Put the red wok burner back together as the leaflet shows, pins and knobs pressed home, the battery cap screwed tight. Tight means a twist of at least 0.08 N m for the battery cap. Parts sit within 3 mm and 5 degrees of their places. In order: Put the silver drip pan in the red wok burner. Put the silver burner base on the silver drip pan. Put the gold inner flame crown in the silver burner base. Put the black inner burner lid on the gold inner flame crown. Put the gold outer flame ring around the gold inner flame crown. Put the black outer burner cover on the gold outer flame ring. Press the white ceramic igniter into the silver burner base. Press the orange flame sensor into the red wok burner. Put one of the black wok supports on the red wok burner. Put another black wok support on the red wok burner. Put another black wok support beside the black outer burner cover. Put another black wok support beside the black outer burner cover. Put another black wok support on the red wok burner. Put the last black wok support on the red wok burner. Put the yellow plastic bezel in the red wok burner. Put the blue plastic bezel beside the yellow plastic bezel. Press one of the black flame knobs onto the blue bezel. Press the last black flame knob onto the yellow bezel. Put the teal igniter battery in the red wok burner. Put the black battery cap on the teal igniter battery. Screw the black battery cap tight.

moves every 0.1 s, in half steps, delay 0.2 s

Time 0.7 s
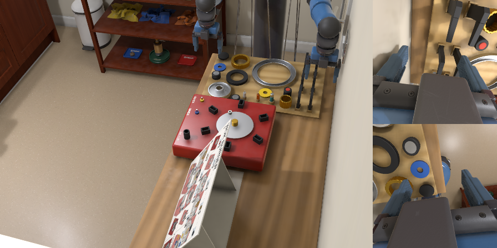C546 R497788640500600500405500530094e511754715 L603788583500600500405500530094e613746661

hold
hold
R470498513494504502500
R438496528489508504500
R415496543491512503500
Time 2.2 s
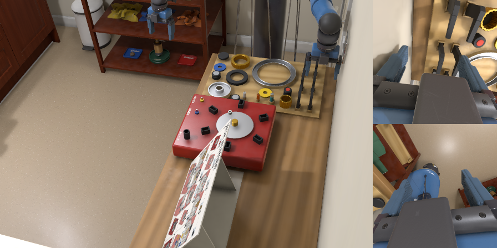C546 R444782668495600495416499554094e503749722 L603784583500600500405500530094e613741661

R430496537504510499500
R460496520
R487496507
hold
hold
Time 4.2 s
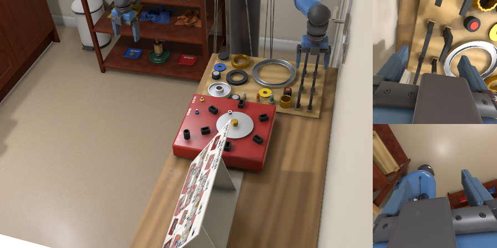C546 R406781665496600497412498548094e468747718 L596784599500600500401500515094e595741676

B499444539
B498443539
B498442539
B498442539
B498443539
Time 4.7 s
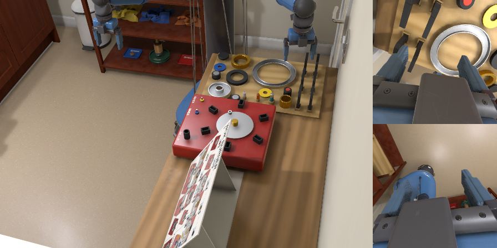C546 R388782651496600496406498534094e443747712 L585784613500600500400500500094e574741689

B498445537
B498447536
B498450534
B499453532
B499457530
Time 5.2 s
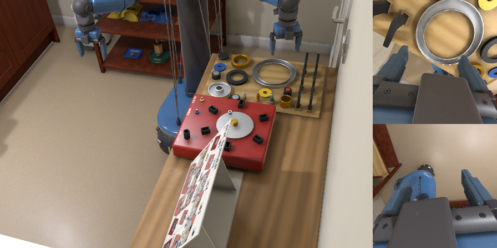C546 R373782634497600496402498520094e418747702 L574784626500600500401500486094e551741699

B498461527
B498466524
B498470520
B499475517
B499481513
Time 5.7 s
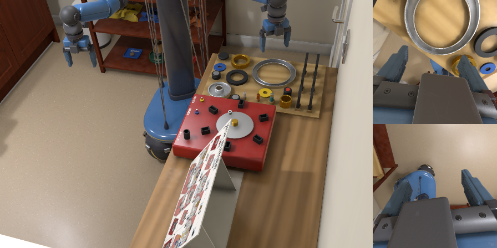C546 R364782621498600496401498510094e401747693 L565784633500600500403500476094e534741704

B499488509
B499493504
B501497502
B503496504
B507492509
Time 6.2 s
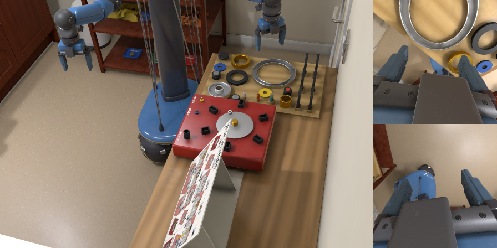C546 R361782616498600496400498506094e394747688 L561784636500600500404500472094e526741706

B511487513
B515482517
B519477522
B522473526
B525470529
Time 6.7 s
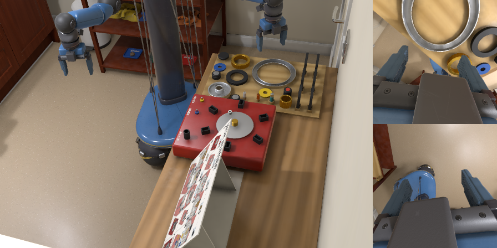C546 R364781605498600495400498502094e392747681 L562784634500600500405500468094e524741703

B528467533
B531465536
L501500498 B533463539
B535461541
B536459542
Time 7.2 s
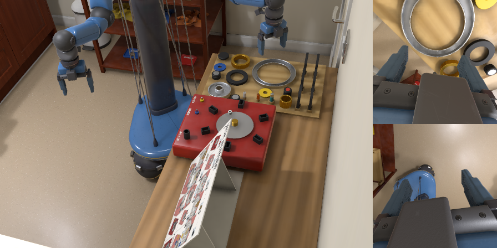C546 R369781575498600495401498489094e389747655 L563784629500600500410500456094e517741693

B537457543
B538456544
B538457544
B538457544
B537458543
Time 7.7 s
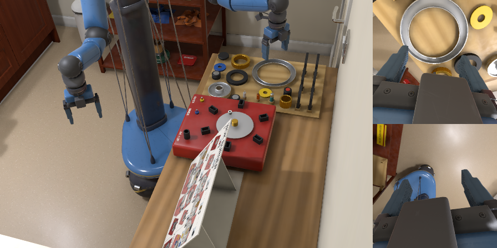C546 R383782537499600495404498473094e389747620 L565784622500600500419500442094e509741678

B536459542
B534461540
B533463538
B530465535
B527468532
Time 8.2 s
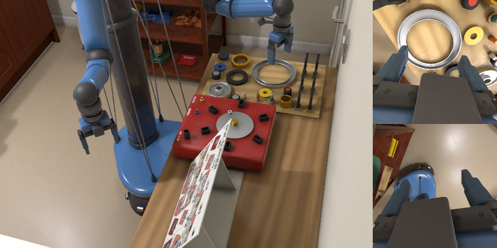C546 R403782503500600495409498458094e395747585 L568784615500600500429500430094e504741662

B524472529
B521476525
B517479521
B513483517
B510488512
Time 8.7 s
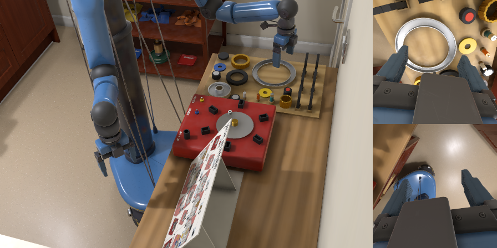C546 R419782481501600495415498448094e403747560 L571784611500600500437500422094e503741650

B506493507
B503497503
hold
hold
hold
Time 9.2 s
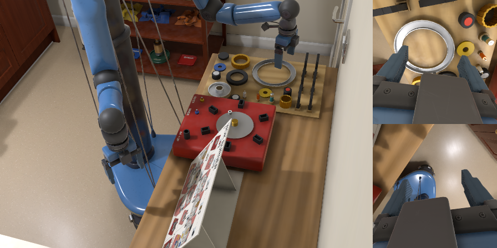C546 R425782475501600495416498445094e407747552 L572784610500600500440500420094e502741646

hold
hold
L500488526500494500460
L502480560500488500460
L504500587500482500460
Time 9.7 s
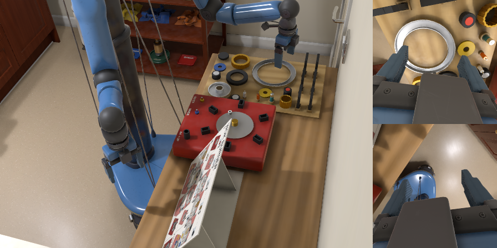C546 R425782475501600495416498445094e407747552 L572784611500600500440500420094e502741646

L505528604500478500500
L505556601500478500460
L504574587500480500460
L502576563502486499460
L501564540502492499469
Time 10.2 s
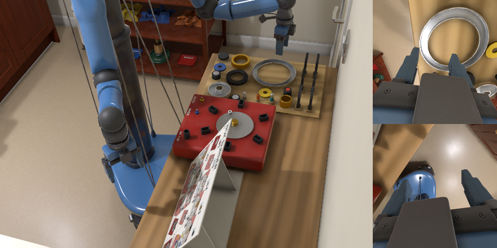C546 R425781475501600495416498445094e407747552 L574791636500600499456499410049e498744655

L501538520
L499512506500498500500
hold
hold
hold
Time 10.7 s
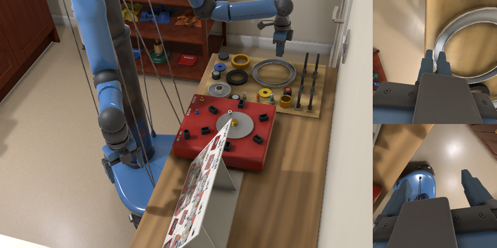C546 R425782475501600495416498445094e407747552 L574802644500600500462500408011e495746658

L500522500
L500544500
L500546500
L501536502
L501520502
hold
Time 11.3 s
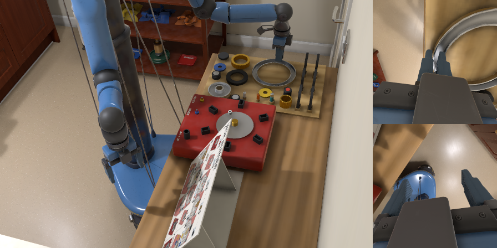C546 R425782475501600495416498445094e407747552 L574809644500600500462500408011e495746658

hold
hold
L500500500502500499489
hold
hold
hold
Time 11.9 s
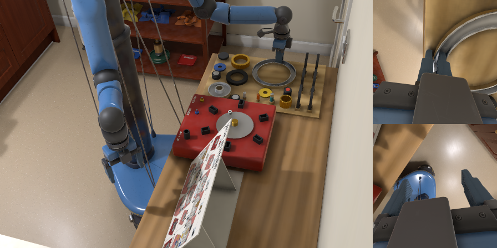C546 R425782475501600495416498445094e407747552 L574812644500600500462500408011e496746658

L500486500
L500462500
L491446479500504500500
L475442443498510501500
L462446412498514501500
